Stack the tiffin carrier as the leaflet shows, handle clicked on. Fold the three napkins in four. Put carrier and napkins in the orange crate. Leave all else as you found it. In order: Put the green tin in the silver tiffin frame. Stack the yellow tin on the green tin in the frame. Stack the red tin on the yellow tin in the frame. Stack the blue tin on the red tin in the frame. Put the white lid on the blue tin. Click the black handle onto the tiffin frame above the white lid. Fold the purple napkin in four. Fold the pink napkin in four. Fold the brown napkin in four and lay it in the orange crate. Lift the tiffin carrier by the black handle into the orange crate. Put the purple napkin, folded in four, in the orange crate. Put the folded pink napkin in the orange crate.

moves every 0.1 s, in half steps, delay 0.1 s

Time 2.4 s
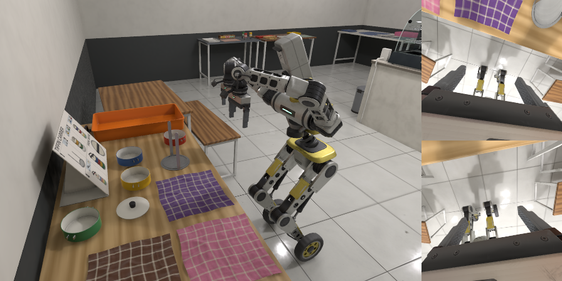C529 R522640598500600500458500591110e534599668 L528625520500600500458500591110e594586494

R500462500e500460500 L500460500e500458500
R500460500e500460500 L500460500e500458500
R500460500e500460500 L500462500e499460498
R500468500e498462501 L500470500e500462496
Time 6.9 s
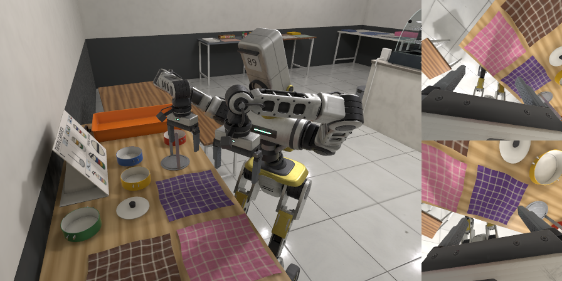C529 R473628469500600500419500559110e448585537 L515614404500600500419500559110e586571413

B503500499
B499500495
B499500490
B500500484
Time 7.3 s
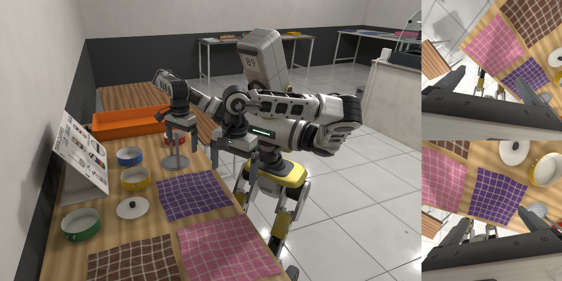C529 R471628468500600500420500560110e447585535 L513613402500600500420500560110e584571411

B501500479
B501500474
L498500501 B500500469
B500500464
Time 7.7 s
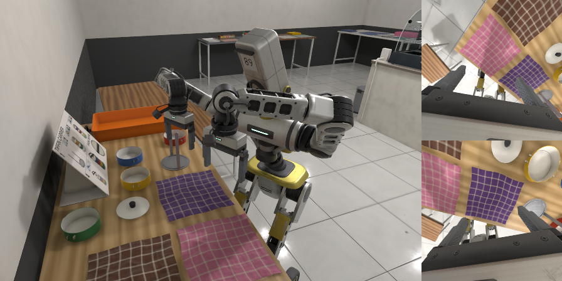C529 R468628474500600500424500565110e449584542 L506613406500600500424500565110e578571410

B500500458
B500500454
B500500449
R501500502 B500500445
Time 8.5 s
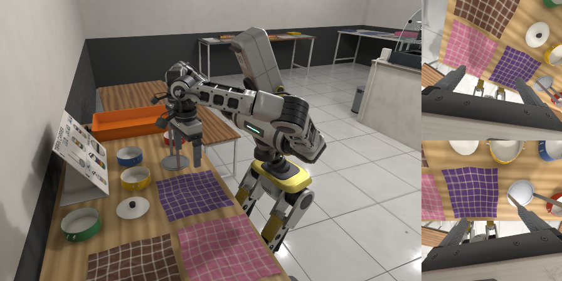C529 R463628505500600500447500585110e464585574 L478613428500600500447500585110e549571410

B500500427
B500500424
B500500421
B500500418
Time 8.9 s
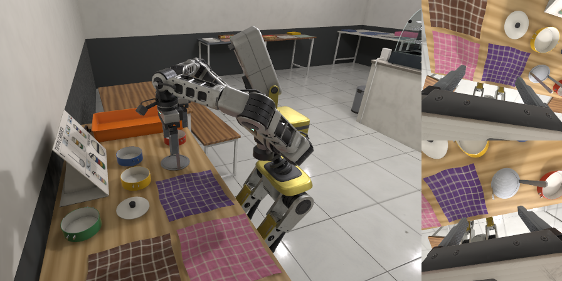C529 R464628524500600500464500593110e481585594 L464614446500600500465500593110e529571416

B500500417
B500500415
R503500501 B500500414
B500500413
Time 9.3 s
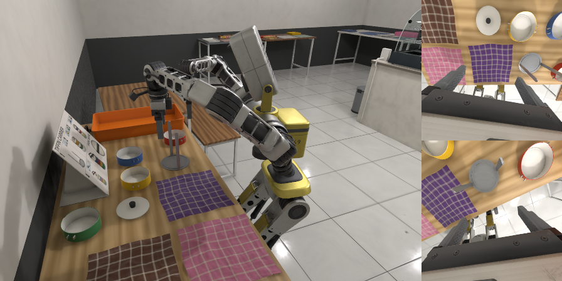C529 R473628551500600500492500600110e504585612 L451614476500600500492500600110e507571427

B500500412
B500500412
B500500412
B500500412
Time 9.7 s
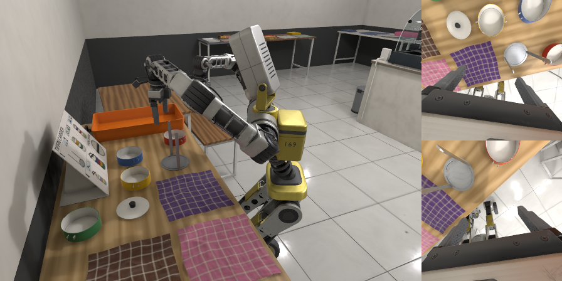C529 R486628571500600500515500599110e534585624 L447614502500600500515500599110e489571445

B500500412
B500500414
B500500415
B500500417
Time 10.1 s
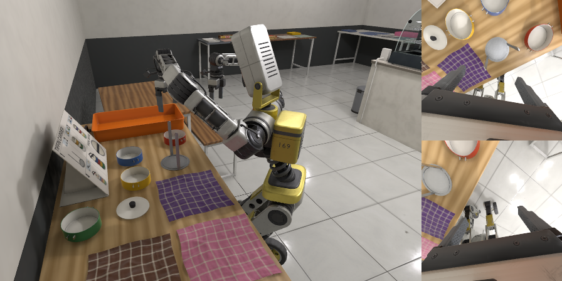C529 R507628590500600500542500591110e565585627 L451614536500600500542500591110e475571466

B500500419
B500500421
B500500423
B500500426
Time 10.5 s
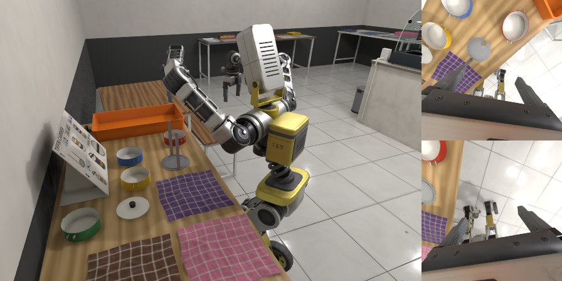C529 R529628601500600500563500578110e594585624 L461614562500600500563500578110e468571489

B500500430
R498500501 B500500433
B500500437
B500500441
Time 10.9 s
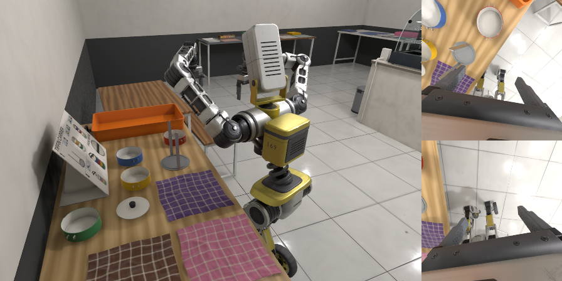C529 R549628607500600500577500563110e618585615 L475614582500600500578500563110e466571509

B500500445
R499500498 B500500449
L499500498 B500500454
B500500458
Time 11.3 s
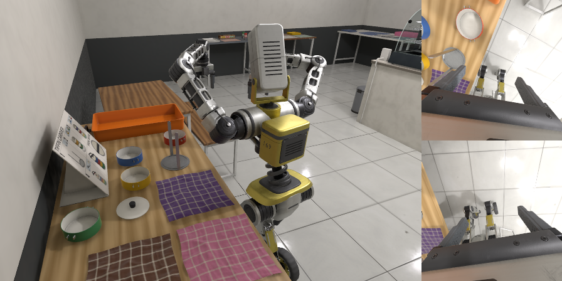C529 R565628608500600500587500550110e635585604 L488614595500600500587500550110e468571526

B500500463
B500500468
B500500474
B500500479
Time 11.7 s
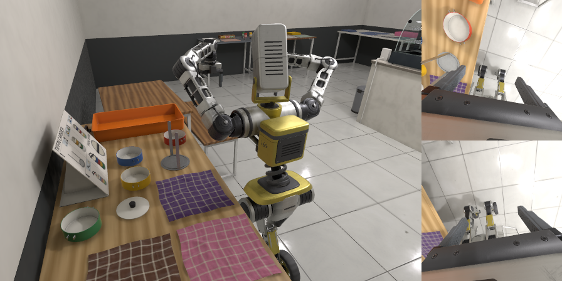C529 R576628607500600500591500541110e645585596 L498613603500600500591500541110e470571536

B500500484
R498500501 L499500498 B500500489
hold
hold
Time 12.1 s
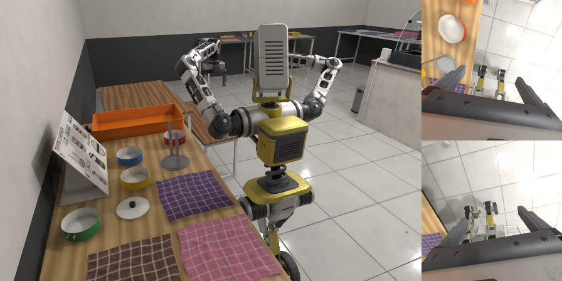C529 R580628606500600500593500537110e649585592 L502614605500600500593500537110e472571541

hold
hold
hold
R500494500 L500494500
R500482500e500482500 L500482500e500482500
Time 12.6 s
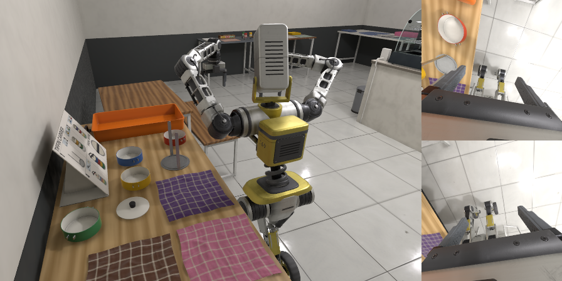C529 R580628606500600500593500537110e649585592 L502613605500600500593500537110e472571541

R500466500e500464500 L500466500e500464500
R500454500e500454500 L500452500e500454500
R500446500e499454498 L500446500e503454501
R500450500e499456498 L500450500e503456501
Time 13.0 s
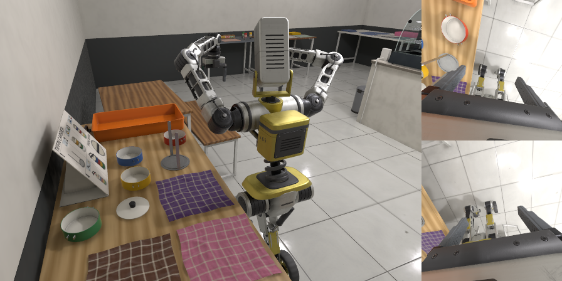C529 R580621606500600500593500537110e649578591 L502607605500600500593500537110e472565541

R500458500e500458500 L500458500e500458500
R500460500e500458500 L500462500e498458501
R500458500e500458500 L500460500e500458500
R500460500e500460500 L500460500e500460500
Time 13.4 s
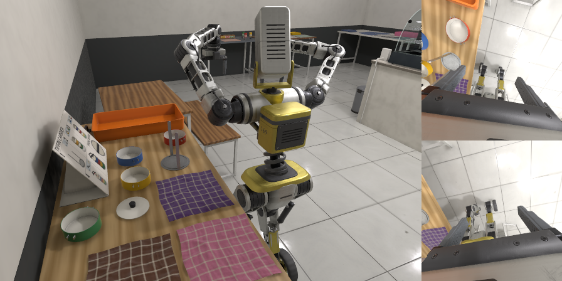C529 R580610606500600500593500537110e649569591 L502596605500600500593500537110e472556541

R500462500e500460500 L500462500e500460500
R500472500e501462502 L500472500e496462500
R500486500e501478502 L500486500e496476500
hold
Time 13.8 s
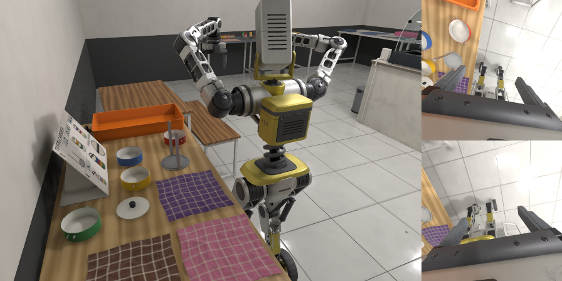C529 R580603606500600500593500537110e649560591 L502589605500600500593500537110e472547541

hold
hold
hold
L494504490
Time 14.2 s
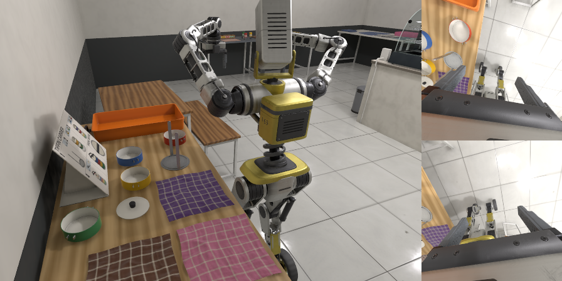C529 R580603606500600500593500537110e649560592 L502589605500600500593500537110e472546541

L485512479500502500497
L475518466
L469524455500502500497
L461532441500502500500
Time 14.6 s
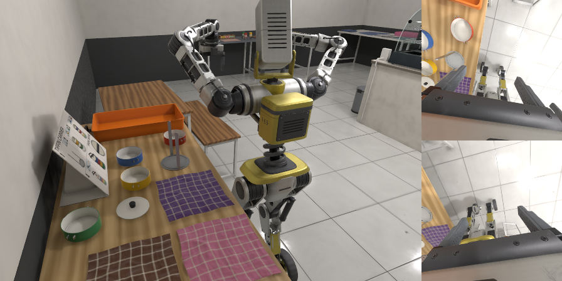C529 R580603606500600500593500537110e649560591 L498592600500600500593500536104e467547537

L456538433500504500497e442512436
L452540429e444516431
L452540429500504500497
L452540429
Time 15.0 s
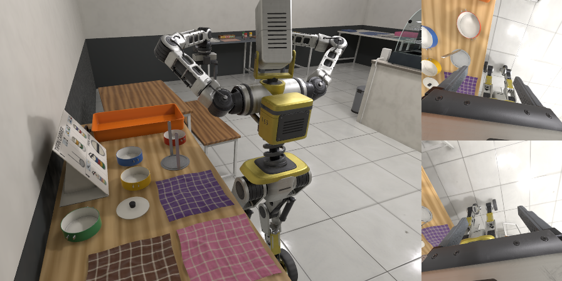C529 R580603606500600500593500537110e649560592 L489600586500600501594500534098e455550524

L452540426497504499497
L452540426
L452540429498504501497e461542425
L452540429
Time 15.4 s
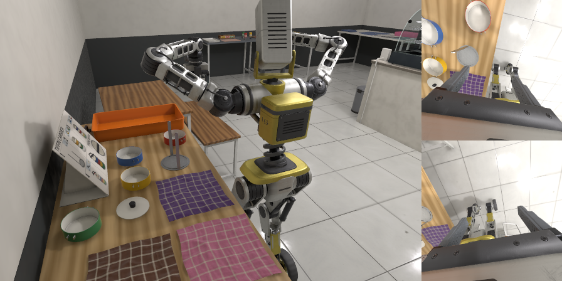C529 R580603606500600500593500537110e649560591 L479609570500600500595500531092e444558509

L453540428500504500497
L453540428500504500500
L452540429498504501497
L452540429498504501500
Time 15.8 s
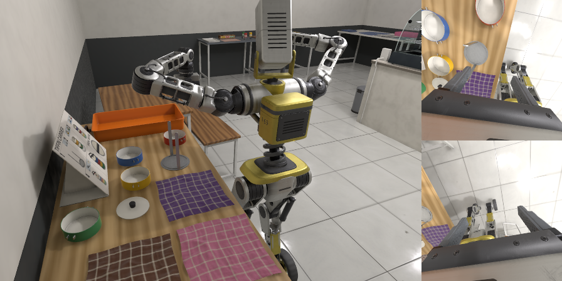C529 R580603606500600500593500537110e649560591 L469617554500600501596500528086e437571492

L454540429
L459536438498502501500
L465528448498502501496
L473520462498502501500
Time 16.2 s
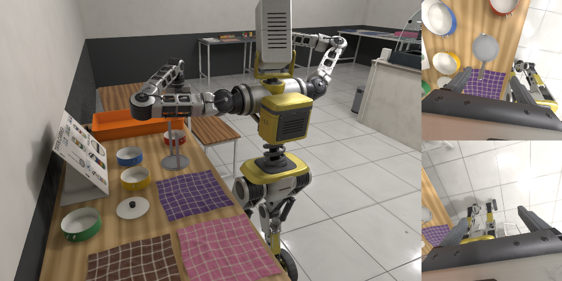C529 R580603606500600500593500537110e649560592 L459625540500600500596500526082e436591477

L482514473500502500500
L489508485
hold
hold
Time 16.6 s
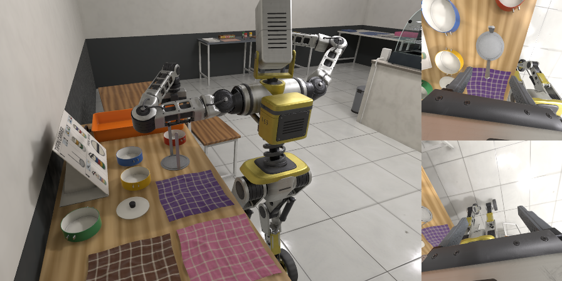C529 R580603606500600500593500537110e649560592 L456628535500600501597500525082e438600471

hold
hold
L493502488
L486506476500502500497e512518477
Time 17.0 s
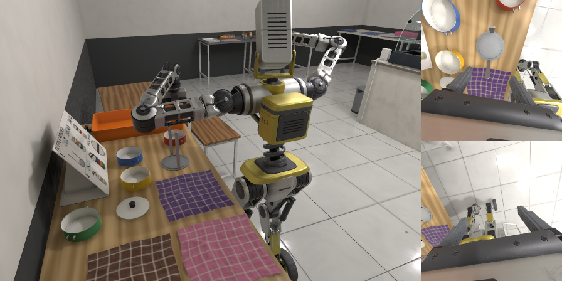C529 R580603606500600500593500537110e649560591 L456628535500600500597500525082e438600471

L480510461500504500500e520528463
L472512447500506500497e531528445
L464514433500506500500e543524431
L456516419498506501496e556516417
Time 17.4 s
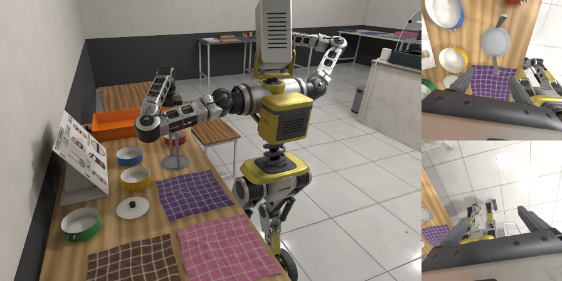C529 R580603606500600500593500537110e649560592 L451630526500600501598500522076e442606463

L454518413498508501500e565514416
L455518415500508500497e569504423
L455518418500508500500e571488427
L454518416500506500496e570470437
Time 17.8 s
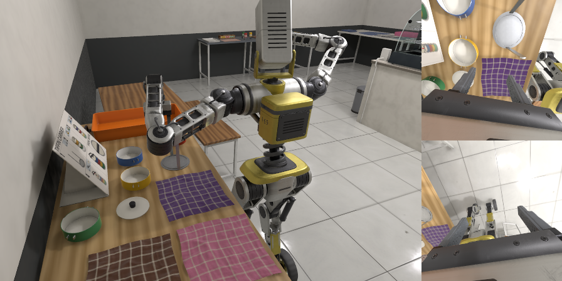C529 R580603606500600500593500537110e649560592 L443633510500600501598500518069e456609446

L453518414498506501500e570456441
L455520415498508501497e568448449
L454520416501508502500e560446460
L452522417501508502496e547466473
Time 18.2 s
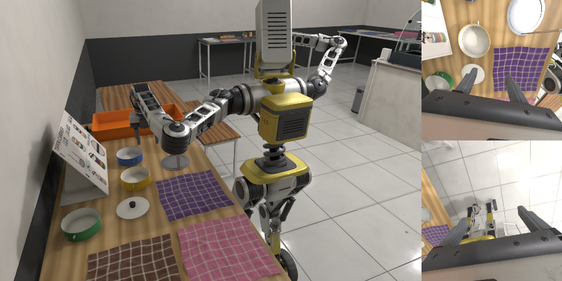C529 R580603606500600500593500537110e649560592 L432638490500600500599500512062e471600433

L453524419498508501500e531490482
L454530420498508501497e521504488
Re501502502 L455534422500506500500e515510494
L453538423500506500496
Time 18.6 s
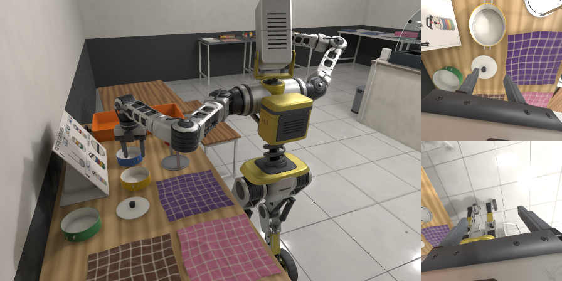C529 R580603606500600500593500537110e649560591 L423643474500600500600500507055e479596429

L451540424500506500500
L452542426498506501496
L452542426499506503500
L452540426499506503497
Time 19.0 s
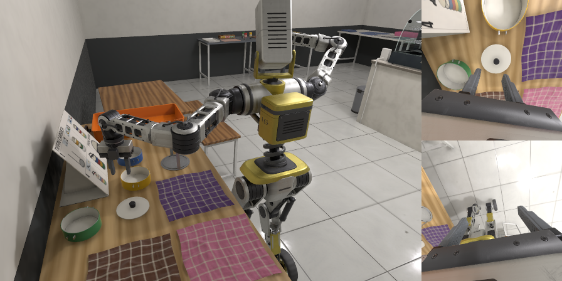C529 R580603606500600500593500537110e649560592 L412652456500600500600500502047e479598429

L452540426500508500500
L452542429500508500496
L452546429498506501500
L456548433498506501500
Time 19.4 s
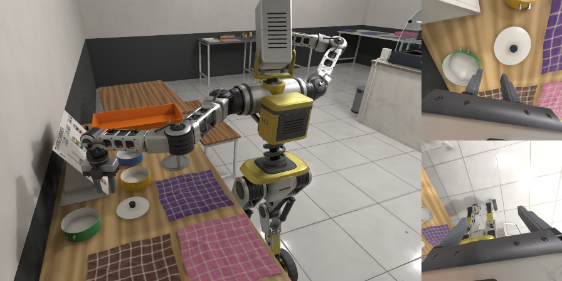C529 R580603606500600500593500537110e649560592 L402661440501600501600500497040e474600432

L468550449
L480552465
L489546481
L494534490
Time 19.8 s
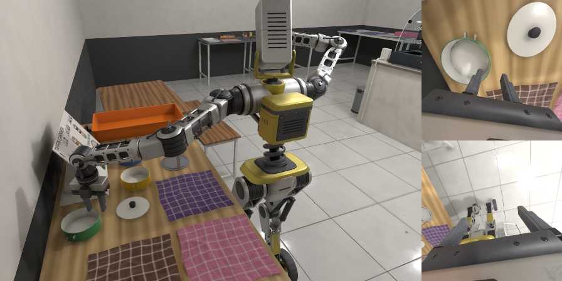C529 R580603606500600500593500537110e649560592 L396672429500600500600500495040e467605436

L495518496
hold
hold
hold
L502508499
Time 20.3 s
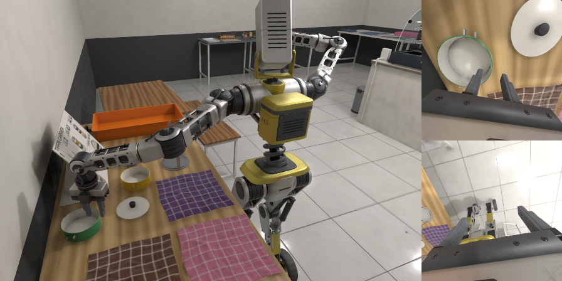C529 R580603606500600500593500537110e649560592 L395675429500600500600500495040e466607437

L502518499500500500496
L500530500
L498536501500500500494
L499540498
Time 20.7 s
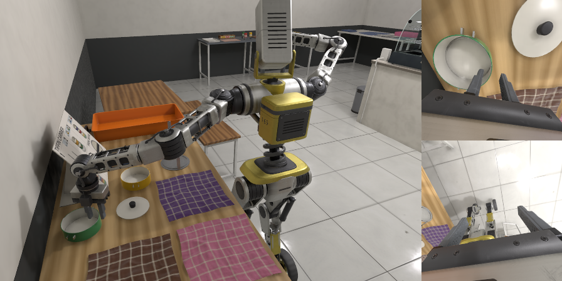C529 R580603606500600500593500537110e649560592 L396678428500600500600500495036e465609438

L499540498
L500532500
L500524500
hold
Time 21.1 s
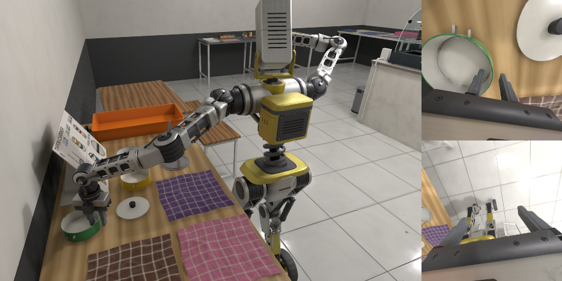C529 R580603606500600500593500537110e649560592 L395686428500600500600500495034e464613440

L500504500
hold
L500500500
L500500500501500502466
hold
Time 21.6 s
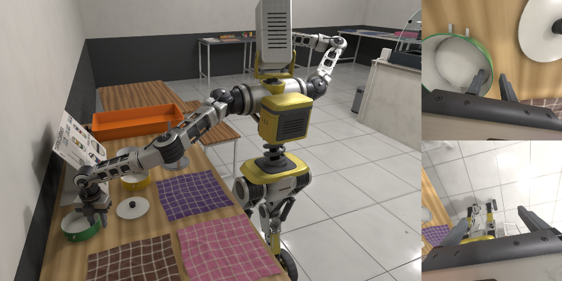C529 R580603606500600500593500537110e649560592 L395689428500600500600500495034e464613440

hold
hold
hold
hold
L500486500
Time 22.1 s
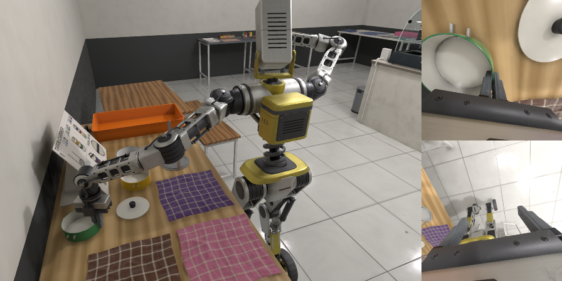C529 R580603606500600500593500537110e649560592 L396689428500600500600500495004e464613440

L500470500
L500454500
L502440503
L510424513
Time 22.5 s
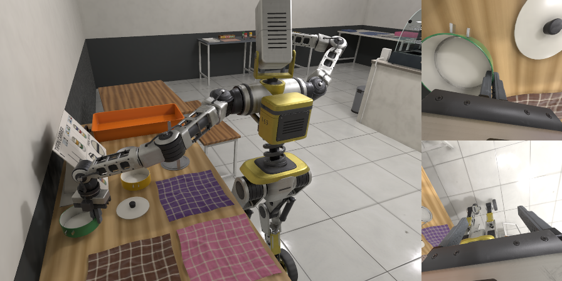C529 R580603606500600500593500537110e649560592 L396682428500600500600500495004e465611439

L520418526500498500500e529468474
L531426542500494500500
L540438558500494500500
L546444563502494499500
